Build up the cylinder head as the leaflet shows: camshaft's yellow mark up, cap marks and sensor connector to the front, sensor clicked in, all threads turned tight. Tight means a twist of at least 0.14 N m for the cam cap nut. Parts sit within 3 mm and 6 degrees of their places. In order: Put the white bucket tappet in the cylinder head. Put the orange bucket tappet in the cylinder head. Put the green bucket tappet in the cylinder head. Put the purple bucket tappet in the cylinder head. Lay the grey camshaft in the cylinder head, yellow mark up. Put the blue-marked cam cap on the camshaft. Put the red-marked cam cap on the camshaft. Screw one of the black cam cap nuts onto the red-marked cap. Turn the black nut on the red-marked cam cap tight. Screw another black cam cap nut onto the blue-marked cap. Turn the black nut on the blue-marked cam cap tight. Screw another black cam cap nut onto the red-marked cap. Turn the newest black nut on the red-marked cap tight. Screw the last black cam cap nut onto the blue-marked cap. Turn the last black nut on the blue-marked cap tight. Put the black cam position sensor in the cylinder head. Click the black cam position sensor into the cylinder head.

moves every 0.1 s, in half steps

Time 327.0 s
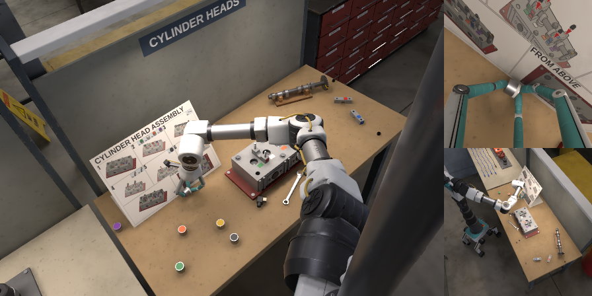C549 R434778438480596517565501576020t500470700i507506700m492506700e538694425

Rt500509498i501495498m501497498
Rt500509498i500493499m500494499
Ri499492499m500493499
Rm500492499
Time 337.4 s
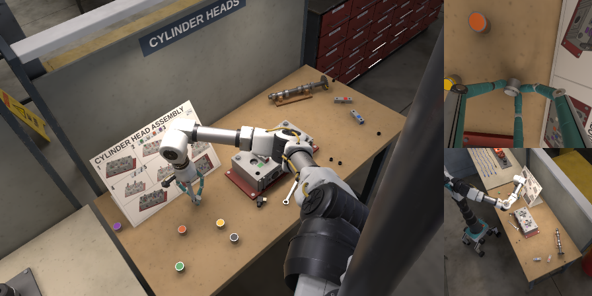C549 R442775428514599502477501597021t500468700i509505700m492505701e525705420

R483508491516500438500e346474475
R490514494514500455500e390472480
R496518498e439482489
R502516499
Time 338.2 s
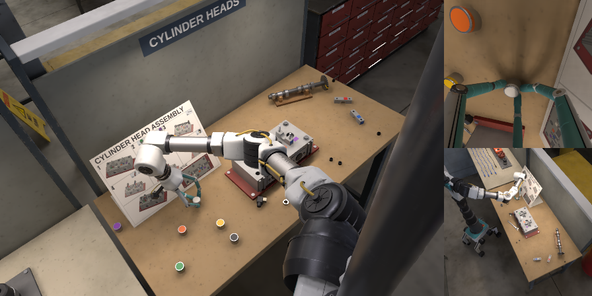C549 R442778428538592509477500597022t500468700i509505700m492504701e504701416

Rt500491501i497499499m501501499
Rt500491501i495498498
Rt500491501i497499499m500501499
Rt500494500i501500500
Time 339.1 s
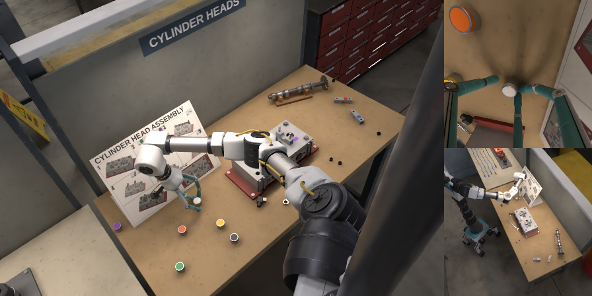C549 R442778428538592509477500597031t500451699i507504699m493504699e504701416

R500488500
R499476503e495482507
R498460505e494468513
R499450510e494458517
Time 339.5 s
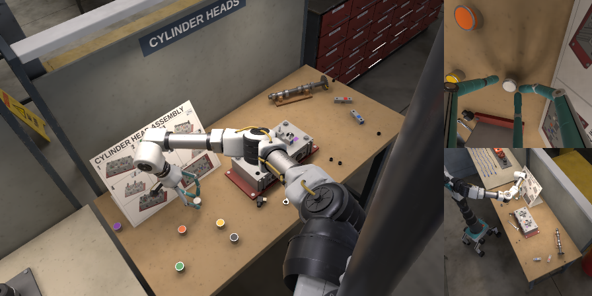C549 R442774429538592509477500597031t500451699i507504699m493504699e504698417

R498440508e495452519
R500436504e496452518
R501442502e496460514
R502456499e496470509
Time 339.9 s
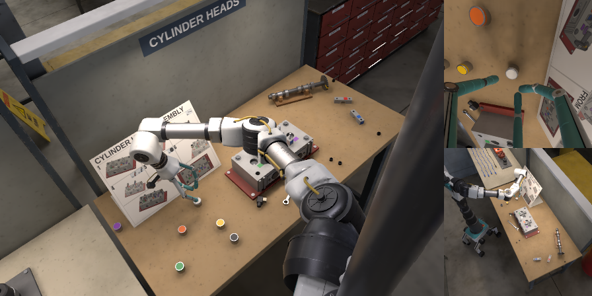C549 R441765430537592509477500597031t500451699i507504699m493504699e503690420

R502474499
hold
R501494497
hold
hold
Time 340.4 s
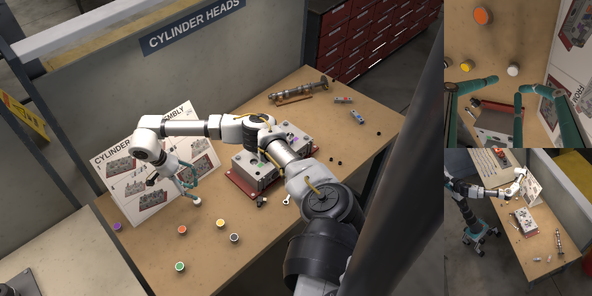C549 R441763430538592509477500597031t500451699i507504699m493504699e503688421

R505500493498500508500
R511504487494500522500
R519510477490500540500
R525512472487500554500
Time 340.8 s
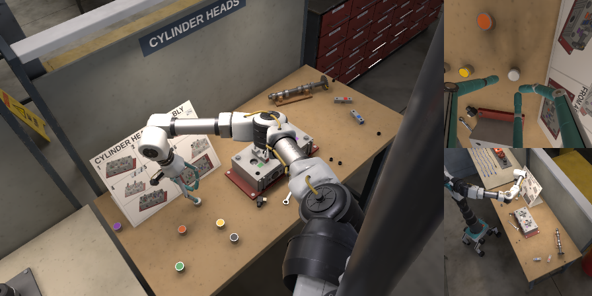C549 R442765428523597506477500597031t500451699i507504699m493504699e512689424

R524510473486500552500
R519504477489500541500
R509502483493500525500
hold
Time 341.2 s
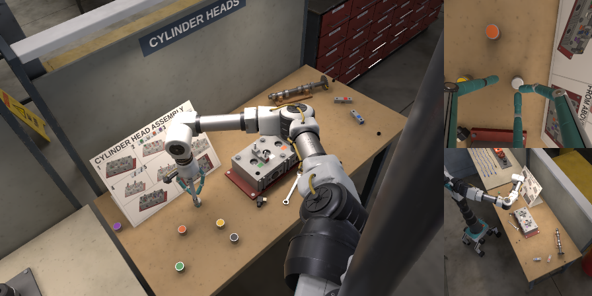C549 R443766424501600500476500597031t500451699i507504699m493504699e531686427

hold
hold
R502496499
hold
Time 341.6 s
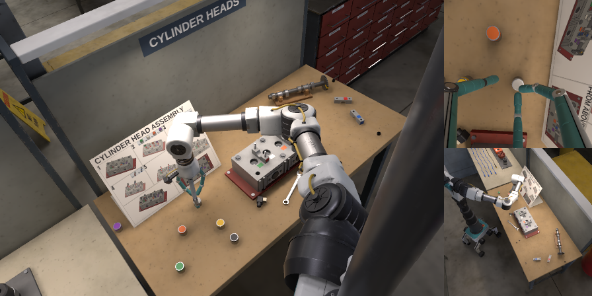C549 R443766424500600500477500597031t500451699i507504699m493504699e532686427

hold
hold
R502496499
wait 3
R501498497t500508500i503502499m497502499
hold
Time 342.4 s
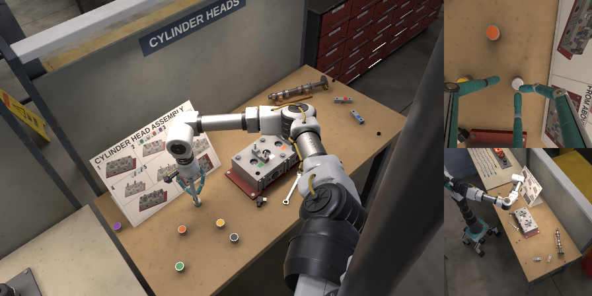C549 R443766424500600500477500597030t500456699i509505698m491505699e532686427

Rt500507500i504502499m497502499
Rt500507500i505503500m495503500
Rt500506500i506503501m495503501
Rt500506500i506504501m494503501
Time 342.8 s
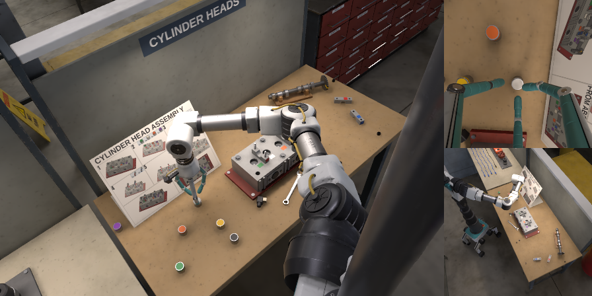C549 R443766424500600500477500597034t500464699i515508699m486508699e532686427

Rt500506500i506504501m494503501
Rt500506500i506503500m495503500
Ri506503500m495503500
Ri505503500m495503500
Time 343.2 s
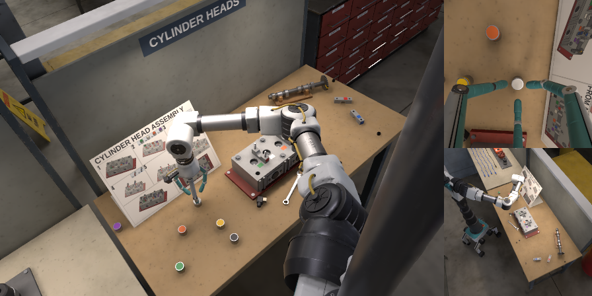C549 R443766424500600500477500597040t500471700i522513699m479512699e532686427

Rm495503500
hold
hold
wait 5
R501508497
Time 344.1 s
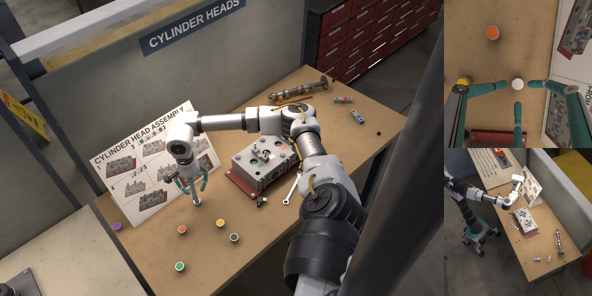C549 R443766424500600500477500597045t500471700i524514699m475514699e532686427

R501520497
R501534497
R501540497
R502538496
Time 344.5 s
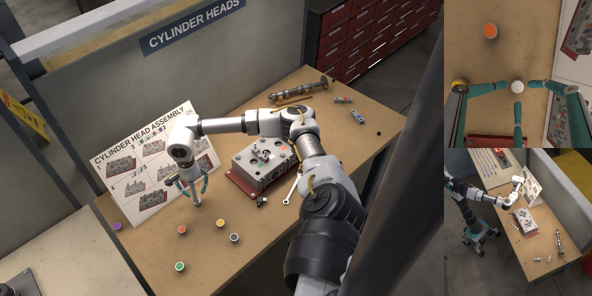C549 R443771424501600500476500597045t500471700i525514699m475514699e532688427

R501530497
R501518497
hold
hold
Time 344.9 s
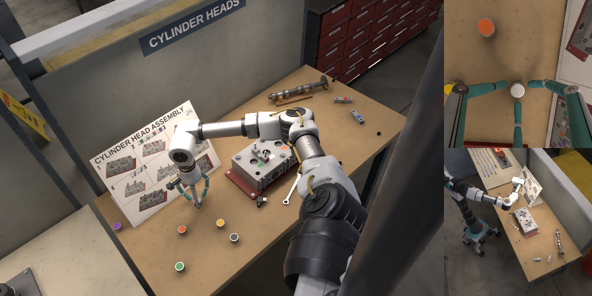C549 R443776424500600500477500597045t500471700i524514699m475514699e531690426

hold
hold
Rt500505500i497498500m504498500
hold
Rt500505500i497498500m504498500
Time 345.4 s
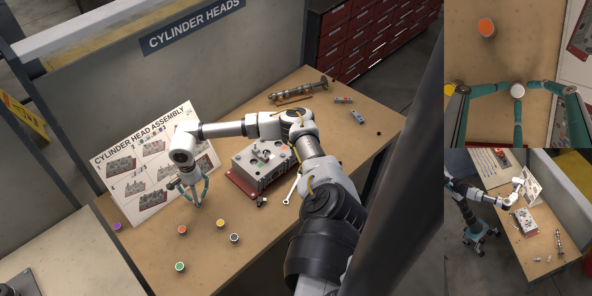C549 R443776424500600500477500597037t500476699i522513699m478512699e531690426

Rt500505500i497498500m504498500
Rt500505500i497498500m504498500
Rt500505500i497498500m504498500
Rt500505500i497498500m504498500
Rt500501500i496498500m504498500
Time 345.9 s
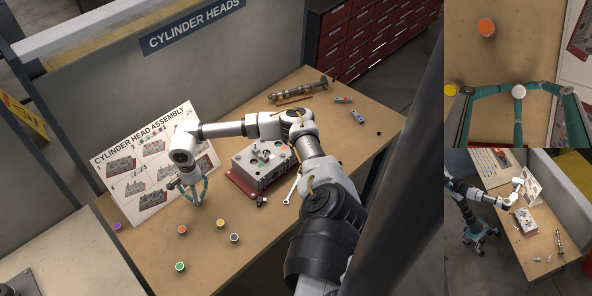C549 R443776424500600500477500597027t500482700i519511699m482510699e531690426

Rt500503499i496498499m504497499
Rt500509497i490494497m510494496
Rt500514495i484491494m516490494
Rt500514495i483490493m517490493
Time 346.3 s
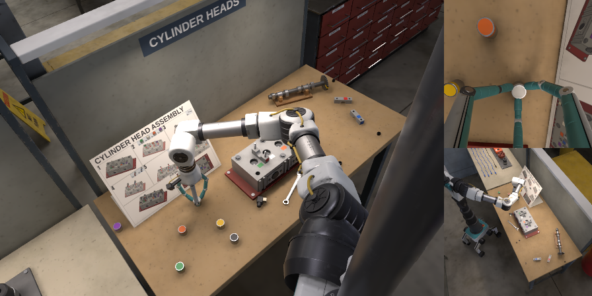C549 R443776424500600500477500597024t500483699i517510699m484510699e531690426

R501490497
R501478497t500512496
R515462505501502502500
R539448519
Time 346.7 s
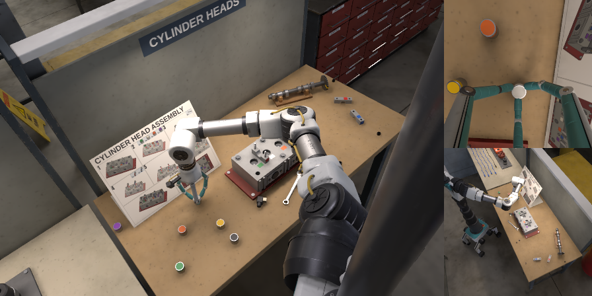C549 R444772425500600500477500597024t500483699i517510699m484510699e532688427

R571438540500504500500
R601432556500506500500
R618430566499506498500
R626426571500506500500
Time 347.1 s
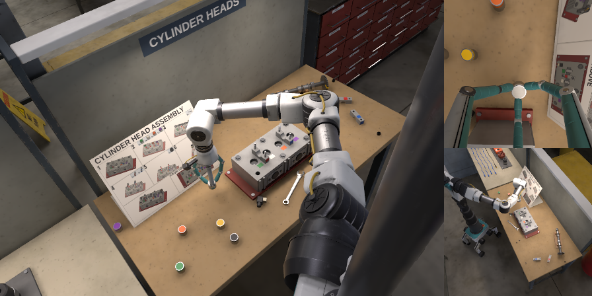C549 R461761435500600500480500598024t500483699i517510699m484510699e547677429

R627426573498508501500
R629426574500508500500
R629426574499508498500
R628426572499506498500
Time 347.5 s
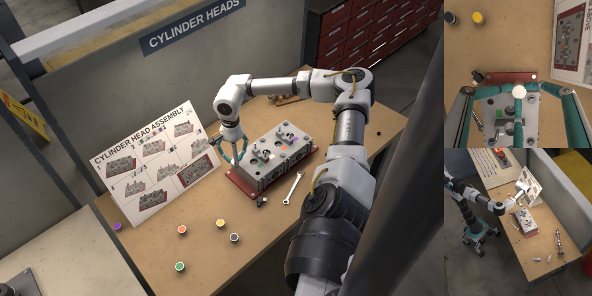C549 R484749449500600500484500599024t500483699i517510699m484510699e566658426

R627432573499508498500
R630440576500508500500e570420458
R619470568500508500500
R598510555500508500500
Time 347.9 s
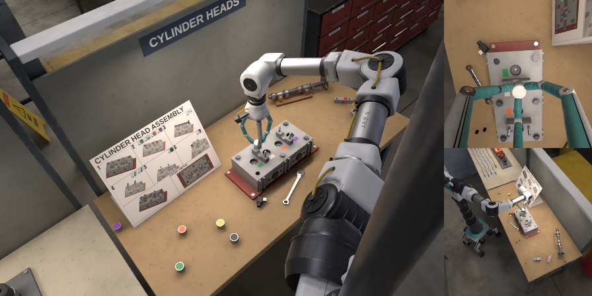C549 R505741462500600500489500599024t500483699i517510699m484510699e579643419

R566540536
R534546520502506499500
R512534505
R503516498
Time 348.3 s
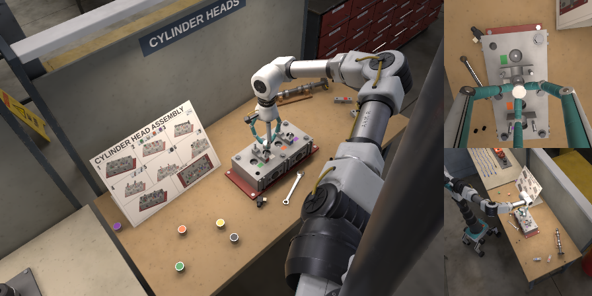C549 R512748466500600500492500600024t500483699i517510699m484510699e581642418

hold
hold
hold
R498508497
R498520497i483491494
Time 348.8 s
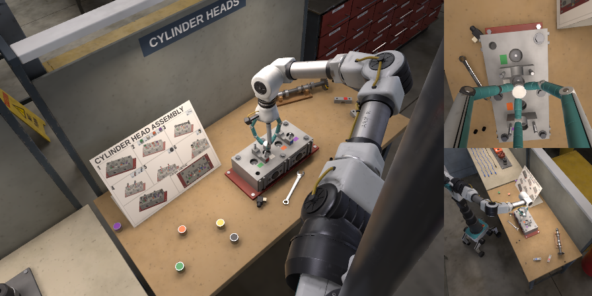C549 R512749466500600500492500600024t500483699i517510699m484510699e580642418

R498532497
R499536498
R499536498
R501530497
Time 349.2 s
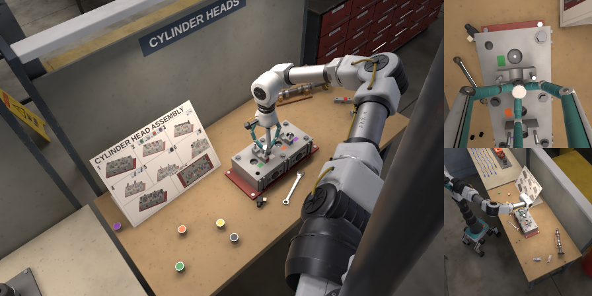C549 R511755466500600500492500600024t500483699i517510699m484509699e579644419

R501520497
Ri484492494m517493494
hold
hold
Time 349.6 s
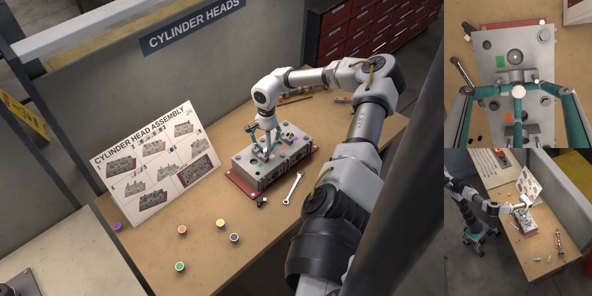C549 R511758465500600500492500600024t500483699i517509699m484509699e578645420

R502494499t500509498i487494496m513494496
R500492500t500503499i496498499m504498499
R499490498t500499500i501500500m499500500
R499492498500500500500t500499500i501501500
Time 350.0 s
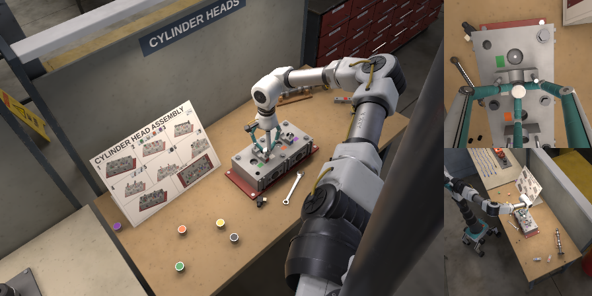C549 R511758466500600500492500600027t500481699i518510699m483509699e578645420

Rt500499500i501501500m499501500
Rt500499500m499501500
hold
hold
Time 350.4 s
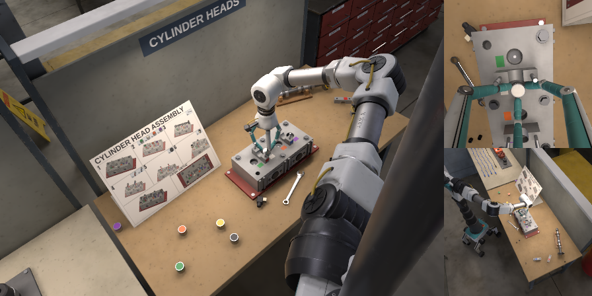C549 R511758466500600500492500600030t500480699i519510699m481510699e578645420

R502486496i499500500
R502470496
R501442497t500498500i500500499
R495424491i501501500m499501500
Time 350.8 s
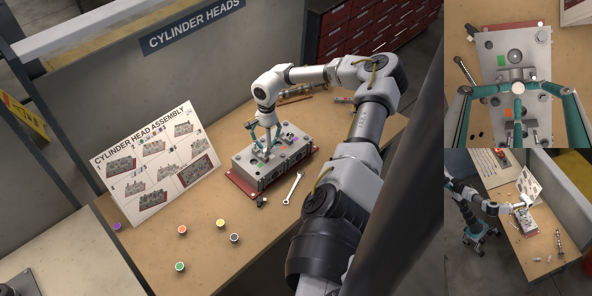C549 R511753466500600500492500600030t500479699i519510699m481511699e579644419

R467430466t500498500
R435450438i501501501m499501500
R405484414
R391510401
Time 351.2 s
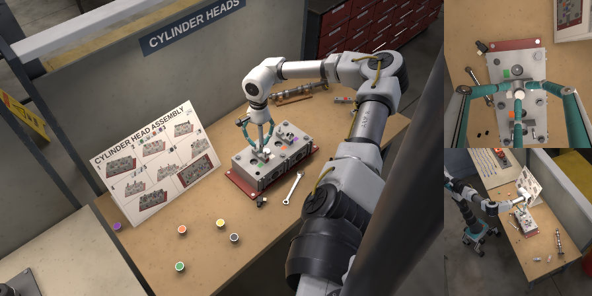C549 R502744458500600500492500600033t500477699i520512699m480512699e578643419

R385528395
R382534394
R382536394
R384536393
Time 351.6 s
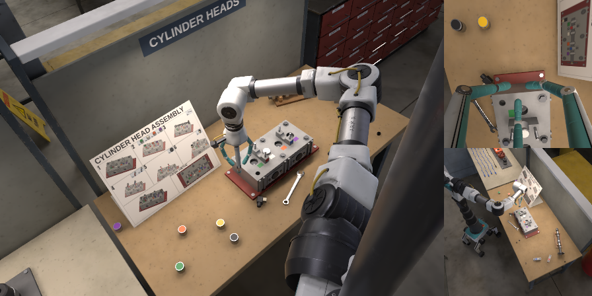C549 R482750440500600500492500600033t500477699i520512700m480512699e567657426

R384536393e405600524
R384536393e396600515
R382534394
R384536393
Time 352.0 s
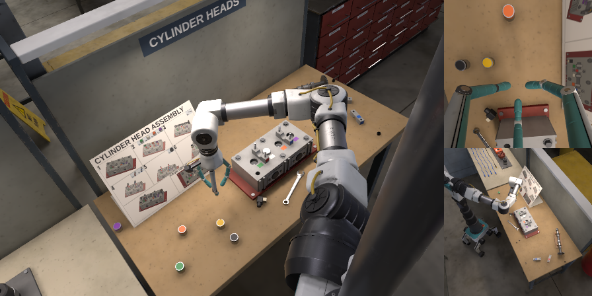C549 R461757422500600500492500600033t500477699i520512700m480512699e549675429

R385534395
R389534398
R401530407
R415526419
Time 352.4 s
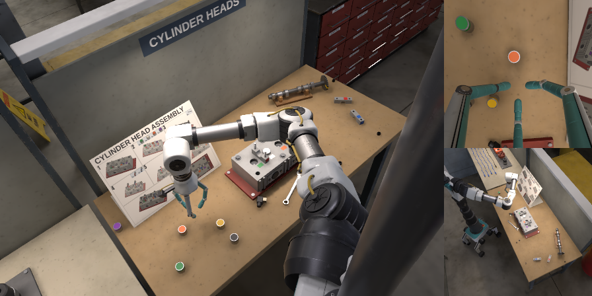C549 R442763404500600500492500600033t500477699i520512700m480512699e527690426

R439518441
R459510461
R481504479
hold
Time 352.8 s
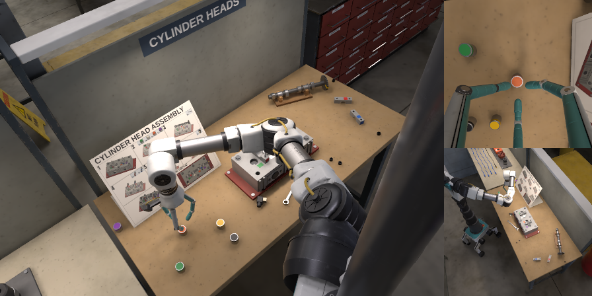C549 R433766396500600500492500600033t500477699i520512700m480512699e517695423

R500498496
hold
hold
R500508496t500494500i505503500m495503500
R497520495
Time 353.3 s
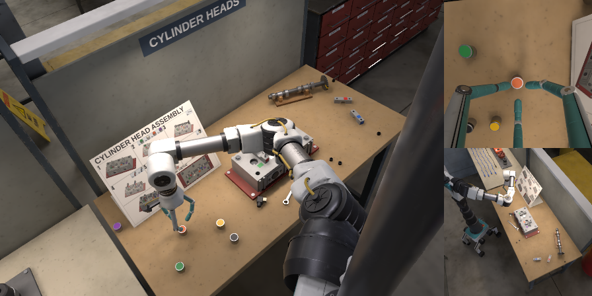C549 R432767396500600500492500600036t500475699i521512700m479512699e517695423

R496532493
R497538495
R500536496
R501530497
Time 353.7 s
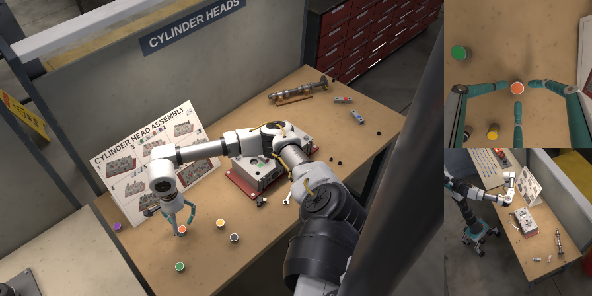C549 R432773395500600500492500600045t500471699i525515700m475515699e517697421

R501518497
hold
hold
hold
Rt500502500i497498500m502499500
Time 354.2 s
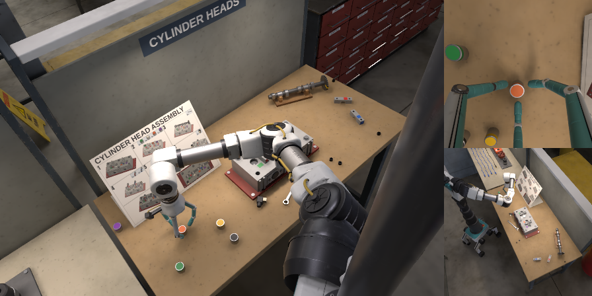C549 R432776395500600500492500600045t500471699i525515700m475515699e517698421

R501498497t500504500i496497500m504498500
Rt500504500i496497500m504498500
Rt500504500i496498500m504498500
Rt500504500i495498500m504497500
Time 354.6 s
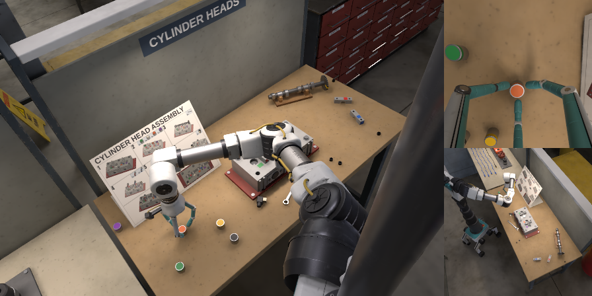C549 R432776395500600500492500600035t500476699i520511700m479512699e517698421

Rt500504500i495498500m504497500
Rt500504500i496497500m504498500
Rt500500501i500499500m504498500
Rt500502500i497498499m503499499
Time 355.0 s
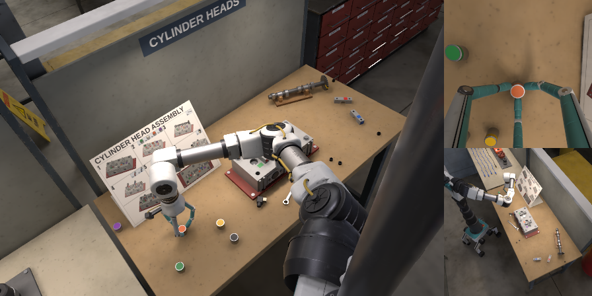C549 R432776395500600500492500600028t500479700i517510700m483510700e517698421

Rt500507498i490494497m508495497
Rt500511496i486493495m511493496
hold
R502496496t500509497i488492495
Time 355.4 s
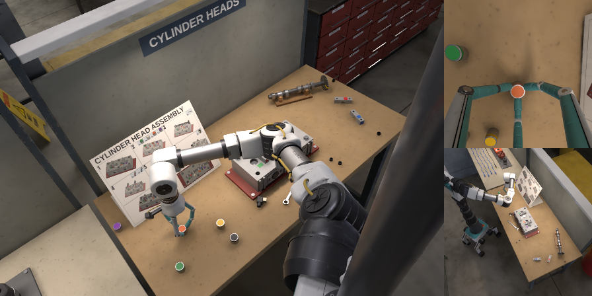C549 R432776395500600500492500600025t500481699i515510699m484509699e517698421

R502486496t500508498m511493496
R505472502
R522454518500506500500
R544444537500512500500
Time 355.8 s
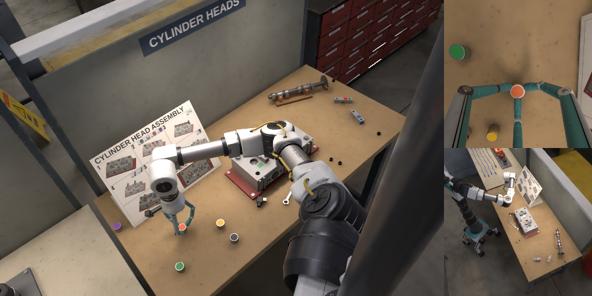C549 R433772396500600500493500600025t500480699i515510699m484509699e518697422

R571436561500522500500
R593430578500528500500
R605428588500532500500t500510497i487491495m513493495
R610426592500532500500t500512496i486490494m515493494
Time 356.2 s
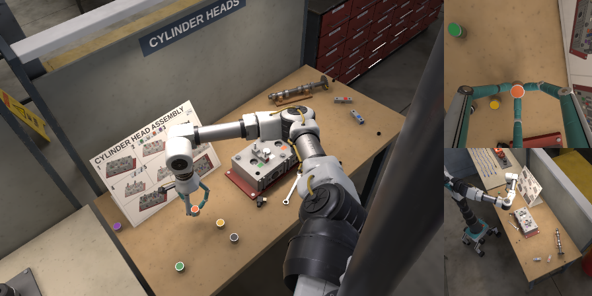C549 R447761409499600500508500600025t500480699i515509699m484509699e534686427

R611426591499532498500t500513496i484489494m517492494
R610426592499532498500m516491494
R610426592500532500500i483489493
R610428592500532500500
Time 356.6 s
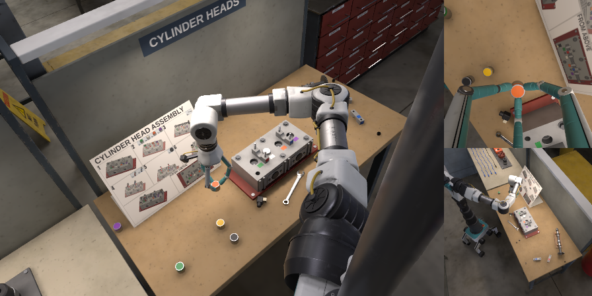C549 R466749426500600500527500596024t500480699i516509699m485509699e555669429

R611428594500532500500
R611430594499534498500
R613442597499534498500t500508498i488492496m510494497e580410463
R616458600499534498500e572426461
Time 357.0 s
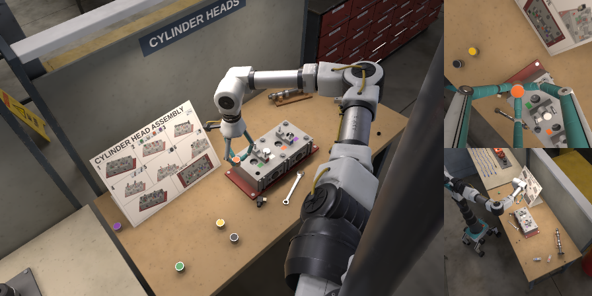C549 R485738443500600499546501589024t500480699i516509699m485509699e572651423

R619484600502536499500
R619508600502536499500
R617534597502534499500t500510497i487491495m512493496
R611550594502532499500i486490494m513492495
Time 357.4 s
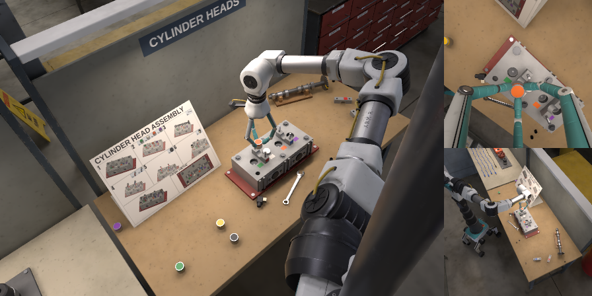C549 R506738461500600499564501577025t500480699i516509699m484509699e581641418

R598554583502530499500t500511497
R582548568502524499500
R560534549502518499500t500512496i484490494m515491494
R540522530502512499500
